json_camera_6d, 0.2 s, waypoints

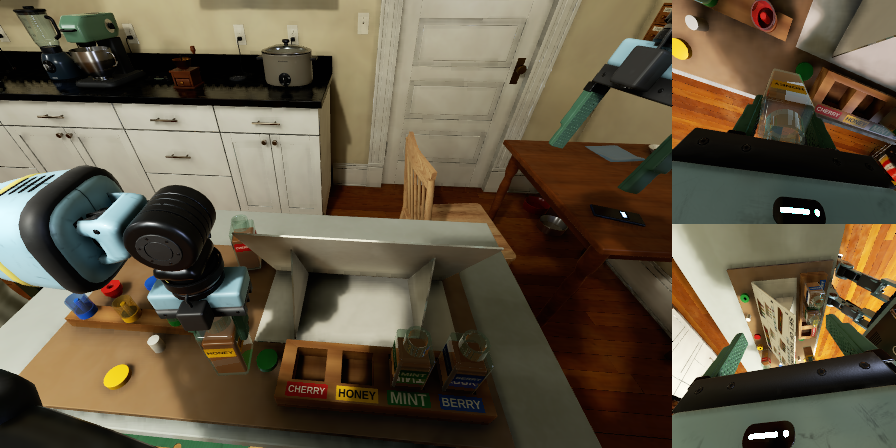R 328 -85 360, -25 76 60, 8 63 -77, 110. L -175 165 435, -1 77 63, 100 -3 4, 54. Base. Head 15 40. Camera 581, 0 -77 -64
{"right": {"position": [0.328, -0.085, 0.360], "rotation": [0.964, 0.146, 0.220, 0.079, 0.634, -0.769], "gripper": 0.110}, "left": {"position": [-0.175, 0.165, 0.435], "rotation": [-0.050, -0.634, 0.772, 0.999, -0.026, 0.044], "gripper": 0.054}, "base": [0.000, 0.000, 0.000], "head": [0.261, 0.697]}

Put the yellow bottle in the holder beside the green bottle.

{"right": {"position": [0.328, -0.085, 0.359], "rotation": [0.965, 0.144, 0.219, 0.080, 0.634, -0.769], "gripper": 0.110}, "left": {"position": [-0.053, 0.163, 0.429], "rotation": [0.024, -0.640, 0.768, 1.000, 0.017, -0.017], "gripper": 0.039}, "base": [0.000, 0.000, 0.001], "head": [0.259, 0.697]}
